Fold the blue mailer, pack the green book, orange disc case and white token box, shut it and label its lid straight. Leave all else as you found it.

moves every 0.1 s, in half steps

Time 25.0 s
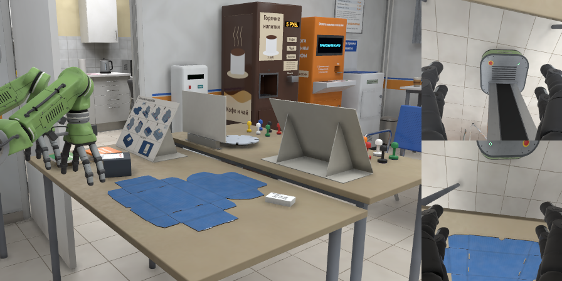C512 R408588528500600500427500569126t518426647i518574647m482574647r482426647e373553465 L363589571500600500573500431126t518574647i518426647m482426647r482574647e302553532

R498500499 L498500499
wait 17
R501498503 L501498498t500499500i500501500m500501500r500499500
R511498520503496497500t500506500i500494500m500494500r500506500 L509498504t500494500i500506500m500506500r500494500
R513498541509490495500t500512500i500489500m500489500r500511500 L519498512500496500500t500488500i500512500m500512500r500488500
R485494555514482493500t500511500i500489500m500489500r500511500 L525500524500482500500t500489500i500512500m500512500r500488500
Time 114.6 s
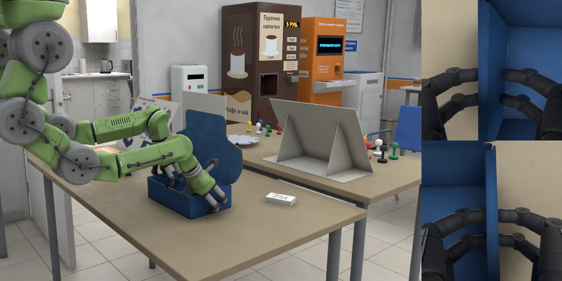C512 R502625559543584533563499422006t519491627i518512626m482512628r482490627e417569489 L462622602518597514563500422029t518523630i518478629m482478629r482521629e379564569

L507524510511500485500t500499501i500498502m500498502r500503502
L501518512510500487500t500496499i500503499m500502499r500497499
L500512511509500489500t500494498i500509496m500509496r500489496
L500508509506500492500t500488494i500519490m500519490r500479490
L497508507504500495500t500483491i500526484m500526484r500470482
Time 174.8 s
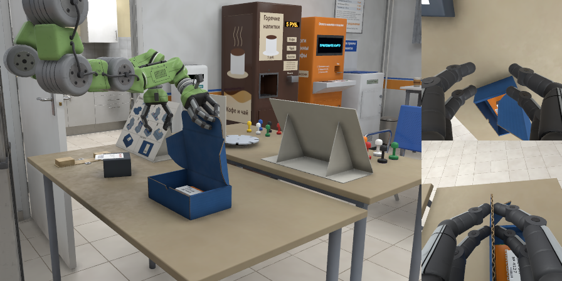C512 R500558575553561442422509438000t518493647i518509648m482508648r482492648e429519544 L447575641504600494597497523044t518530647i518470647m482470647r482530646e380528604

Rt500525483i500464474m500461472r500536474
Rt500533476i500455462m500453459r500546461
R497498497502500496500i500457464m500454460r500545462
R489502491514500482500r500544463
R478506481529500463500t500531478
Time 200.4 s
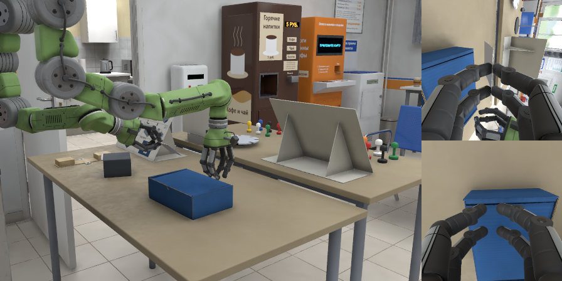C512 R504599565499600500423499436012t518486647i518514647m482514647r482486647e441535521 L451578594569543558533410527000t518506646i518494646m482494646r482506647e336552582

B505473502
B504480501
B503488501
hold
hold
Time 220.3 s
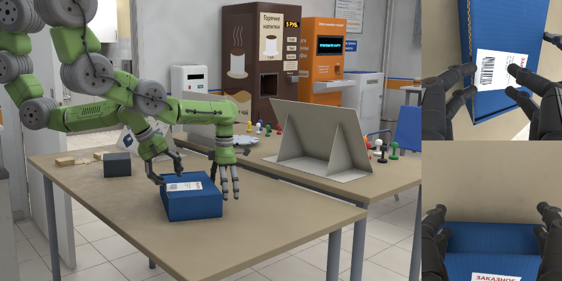C512 R510615576500600500529500404124t518430648i518570648m482570647r482430648e453533527 L466600565542588522586453520040t518528647i518472647m482471647r482528647e364551570

hold
Rm500501500
hold
R498492499t500509500i500495500m500494500r500506500 L492500499502500490500t500494500i500506500m500506500r500495500
R498482499t500512500i500489500m500488500r500512500 L480502496503502473500t500488500i500511500m500512500r500489500
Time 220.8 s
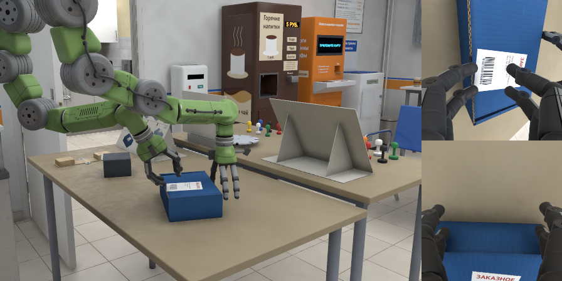C512 R510614576500600500529500404124t518431647i518571647m482570647r482430647e453533527 L465601565547585523584449520034t518525647i518475647m482474647r482526647e363551570

R500472500t500511500i500488500m500488500r500512500 L466506492503506462500t500488500i500512500m500512500r500488500
R500462500t500508500i500489500m500489500r500511500 L457510488504506460500t500495500i500508500
R498458499500514500500t500506500i500489500m500489500r500511500 L459516489505506459500t500490496i500514495m500514495r500486495
R498456499500538500500t500505500i500489500m500489500r500512500 L465526489504506456500t500497500i500502500m500502500r500498500
R495458498500558500500t500505500i500489500m500489500r500511500 L474536491503506458500t500495498i500507497m500508497r500493497
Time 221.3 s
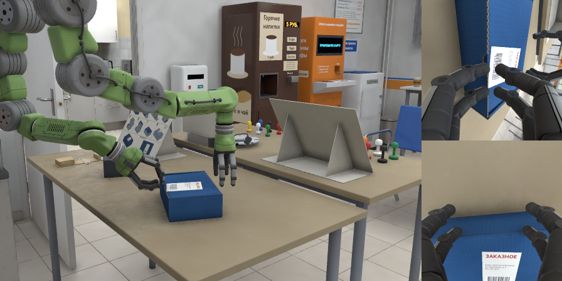C512 R510604576500600501510501401093t518444647i518552647m482552647r482449647e452531526 L456605562576560523559420513007t518512645i518489645m482488645r482512645e341553578

R486464492499570502500t500506500i500489499m500489498r500511497 L479542493505506459500t500486494i500520491m500520491r500480491
R477472488499578502500t500507499i500489494m500488493r500512492 L484544491504506467500t500499500i500502500m500502500r500499500
R467482486500580500500t500508499i500488489m500488488r500513487 L491544492501504478500t500493498i500510496m500511496r500490496
R461492485498578499500t500509497i500488485m500488486r500512487 L499536497t500505503i500492504m500493504r500507504
R459500484499578502500t500509494i500489489m500489490r500511491 L504526500499500497500t500505502m500493503r500506503
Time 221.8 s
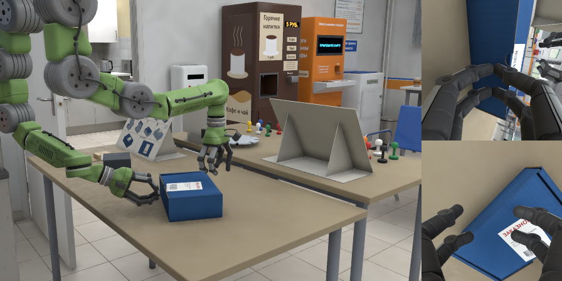C512 R503599573501600500447501415065t518454646i518535637m482534636r482467635e446534521 L454615561588543521542410509000t518508645i518495644m482494644r482507644e338556581

R460508487499578502500t500509491i500491494m500495495r500503496 L510516502
R461516489499580502500t500510488i500497499m500497499r500502499 L512506503
R463520490500572500500t500511490i500497500m500497500r500503500 L509502504
R463522490500560500500t500509494r500503500
R468520493500542500500t500504501i500495499m500496499r500504499
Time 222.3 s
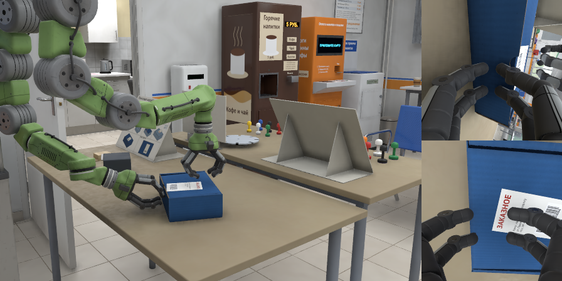C512 R492604570500600500404500472039t518472631i518526631m482526631r482474631e438541516 L457617562588543521542410510009t518513646i518488647m482487647r482513646e340557580

R476514496500520500500t500505502i500485494m500485494r500515494
R484508497t500497499i500500499m500501500r500500499
Rt500501497i500504501m500503501r500497501
hold
R499500497m500503501
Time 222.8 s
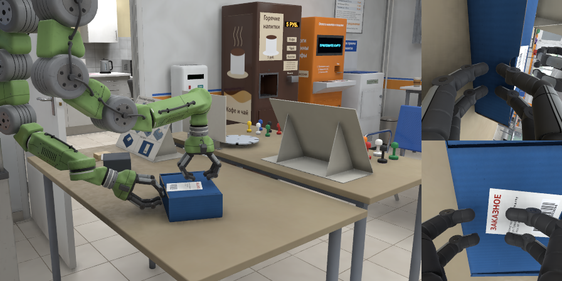C512 R490605570500600500403500477036t518473630i518525630m482525630r482475630e436542514 L457617562588543521542410510009t518513646i518488647m482487647r482513646e340557580

Rt500501500
hold
hold
R495512498
R492524499
R492522499
